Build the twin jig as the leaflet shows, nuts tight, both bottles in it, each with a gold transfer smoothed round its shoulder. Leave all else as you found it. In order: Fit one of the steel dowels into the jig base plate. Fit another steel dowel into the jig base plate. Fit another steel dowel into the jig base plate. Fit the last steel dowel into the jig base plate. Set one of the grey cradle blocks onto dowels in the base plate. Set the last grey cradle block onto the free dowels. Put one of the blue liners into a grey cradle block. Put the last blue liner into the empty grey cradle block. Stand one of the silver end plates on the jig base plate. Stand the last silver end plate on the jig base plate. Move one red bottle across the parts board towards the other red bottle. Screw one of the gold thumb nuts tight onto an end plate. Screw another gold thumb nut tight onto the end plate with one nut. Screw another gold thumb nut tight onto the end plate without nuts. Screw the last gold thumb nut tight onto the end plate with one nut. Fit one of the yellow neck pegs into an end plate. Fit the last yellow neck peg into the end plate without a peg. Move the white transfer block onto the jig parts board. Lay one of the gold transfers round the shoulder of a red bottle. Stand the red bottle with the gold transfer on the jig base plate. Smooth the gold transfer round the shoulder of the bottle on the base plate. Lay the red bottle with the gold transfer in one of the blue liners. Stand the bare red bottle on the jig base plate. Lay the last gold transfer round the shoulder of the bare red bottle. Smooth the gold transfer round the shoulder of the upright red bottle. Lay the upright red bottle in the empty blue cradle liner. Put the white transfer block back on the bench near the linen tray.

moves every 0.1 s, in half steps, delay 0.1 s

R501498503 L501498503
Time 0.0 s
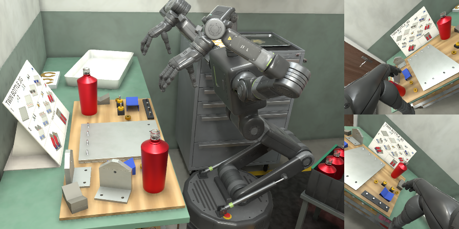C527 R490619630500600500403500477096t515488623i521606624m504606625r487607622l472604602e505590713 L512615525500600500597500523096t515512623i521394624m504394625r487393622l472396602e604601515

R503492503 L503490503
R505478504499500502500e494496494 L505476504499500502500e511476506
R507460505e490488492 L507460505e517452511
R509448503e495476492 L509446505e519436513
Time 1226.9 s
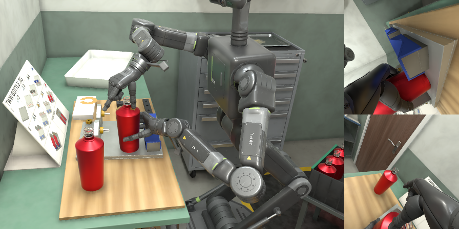C527 R463632515484598487426479436072t515488623i515606624m506544574r490540566l478539559e474592616 L467666530405530493507497400072t516500625i520408628m504417626r487414622l472406607e565662454

R501506503
R502510501 Lt497445491r500506500l502502501
R500510500
R500508500 Lt497445491m502517495r500502500l501502501
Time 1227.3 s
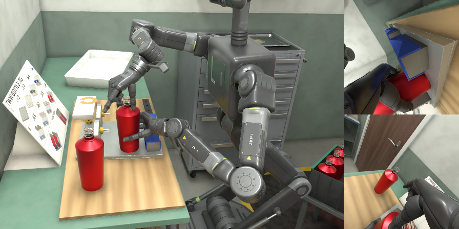C527 R463634514484598487426479436072t516488623i515606624m506544574r490540566l478539559e474594615 L467667530405530493507497400072t515500625i520408628m504417626r487415622l473405607e565662454

R498504499e501496496 Lr500495500l500501500
R496500499
R494500498
R492500497 Li499526500r500507499l500503501
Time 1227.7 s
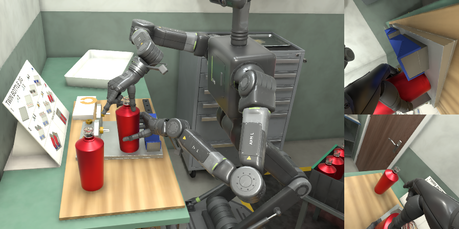C527 R462635513485598487426480436075t516485622i515606624m506544574r490540566l478539559e474593614 L467667530405530493507497400073t515500625i521408628m505417626r487411622l473404606e565662454

R492500497t498503501
R494500498t498505501 Lr500499500
R492500499 Lt499445491r500494500
R492500499t497507502
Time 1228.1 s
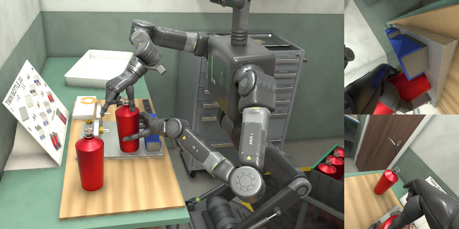C527 R461635512485598487426480436077t517483621i515606624m506544574r490540566l478539559e474593614 L467666530405530493507497400073t515500625i521408628m505417626r487412622l472405607e565662454

R490500498t496508502 Lr501500500l501503501
R490502498t496509503 Lr500508500
R489502500t496511503
R489502502t496512504 Lm500517495r500497500l500503501
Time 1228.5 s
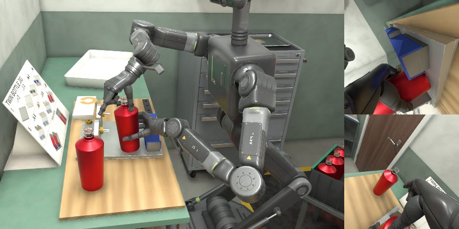C527 R459635512485598487426481436078t516482621i515606624m506544574r490540566l478539559e474594613 L467666530405530493506497400073t515500625i520408628m505417626r488415622l473406607e565662454

R489502502t496514504
R489504502t496515504
R489506502t495516504 Li500526500r500503500
R489506502 Li500526500r500508500
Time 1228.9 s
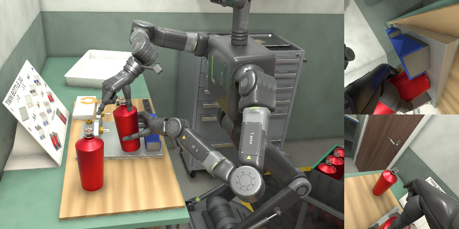C527 R458635512486598488426481436077t516483621i515606624m506544574r490540566l478539559e474594613 L467666530405531493506498400073t515500625i520408628m504417626r488411622l473407608e564662454

R490508503t495517505 Lr500505500
Rt496518505 Lr500496500
Rt495519505 Ll499500500
Rt495519505
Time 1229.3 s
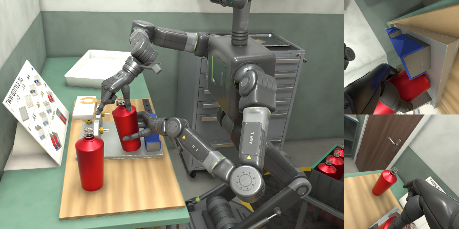C527 R458634512486598488425482436075t515485622i515606624m506544574r490540566l478539559e474594613 L467666530405531493506498400073t515500625i519408628m504417626r488411622l473408608e564662454

Rt496519505 Lt500445491i501526500r500505500l499499500
Rt497519505 Li501526500r500508500
Lr500502500l500501500
R493508502 Lm500518494r500496500l501500500
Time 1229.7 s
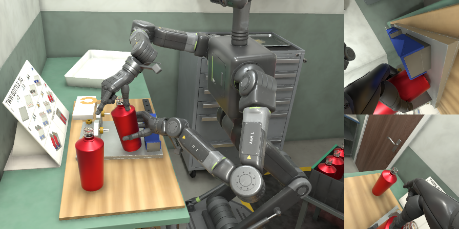C527 R458634512486598488425482436073t513487622i515606624m506544574r490540566l478539559e474594613 L467666530405531494506498400073t515500625i519408628m505416626r488414622l472408608e564662454

R493504502t499518504 Li501526500r500495500l500502501
R494498500t500517504 Lm500517494r500499500l500501500
R498490499t501500500 Li500525500r500507500
R502482501t502487497
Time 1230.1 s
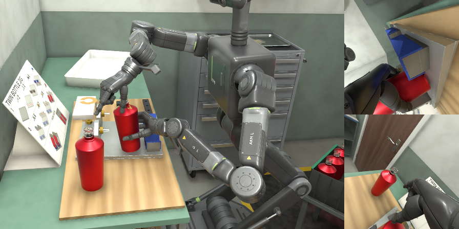C527 R457634511485598487426480436057t513503626i515606624m506544574r490540566l478539559e474594613 L467666530405530493507497400073t513500625i521408628m504416626r488413622l473408608e565662454

R503486503t502485497 Lt503446491r500499500
Lr500496500l498502501
Rt501495499
Lt504446491r500502500
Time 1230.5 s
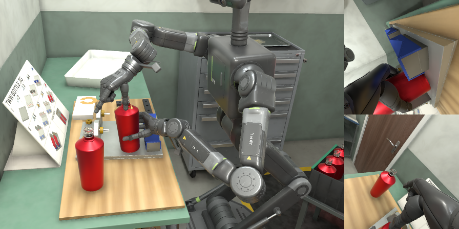C527 R457633511484598487426479436072t514488623i515606624m506544574r490540566l478539559e474593613 L467667530405530493507497400073t513500625i521408628m504416626r488411622l472407608e565662454

Lr500507500
R502492501
R503484499 Lt504445491r500496500
R503472499
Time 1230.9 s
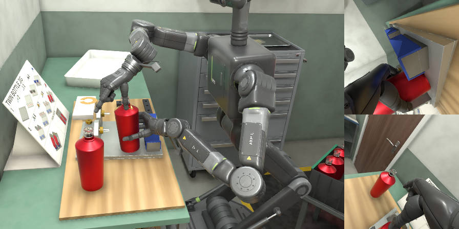C527 R457631511484598487426479436072t515488623i515606624m506544574r490540566l478539559e474593613 L467666530405530493507497400073t514500625i521408628m504416626r488414622l472408608e565662454

R503460499
R502452501e508470496 Lr500507499
R501448504
R494458517 Lt504446491i498525500r500501500
